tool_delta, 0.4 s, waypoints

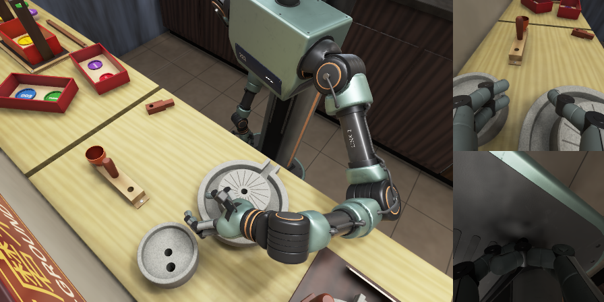R 179 1225 911, 32 95 -1, 32 -10 94, 0, tips 0 -22 139, 12 -22 98, -12 0 141. L -36 582 256, -68 57 47, 57 0 82, 50, tips 0 34 146, 12 -33 147, -12 -33 147. Base. Camera 1491, 3 81 58, 100 -4 0

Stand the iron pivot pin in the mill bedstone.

R509505498t500508498i500500500m500497498 L500500500500500500499t500501500i500500500m500500500 B500500500
